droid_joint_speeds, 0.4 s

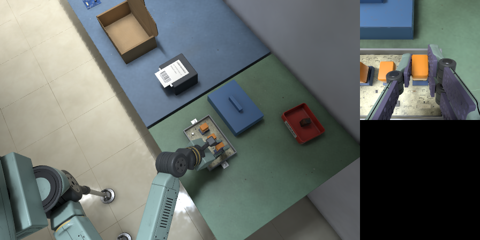R joints 80 99 -81 129 -113 59 53, 756 -73 81, 72 8 -69, 11 -99 0, 20. Torso joints 539. Base. Camera 583 -269 992, 9 36 -93, 90 -43 -8

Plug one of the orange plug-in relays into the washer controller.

[0.00, -0.04, -0.07, 0.03, -0.09, -0.02, 0.03, 0.90, 0.000, 0.000, 0.000, 0.000]
